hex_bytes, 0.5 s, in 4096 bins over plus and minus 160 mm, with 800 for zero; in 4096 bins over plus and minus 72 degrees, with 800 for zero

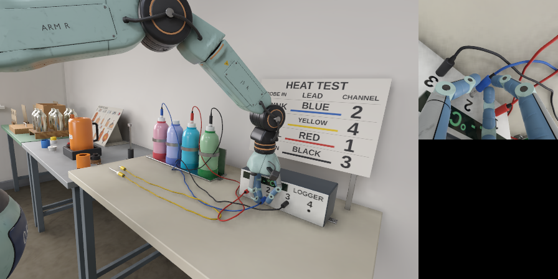R 178 300 623, 6 99 9, -90 2 43, 14, tips 0 -22 150, 14 6 149, -6 5 146. Base. Camera 345, 1 20 98, 100 -6 0

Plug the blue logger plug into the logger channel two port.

8198257FA7FE7F37F0DC98007BD80E88D8608337CF81A80D800800800
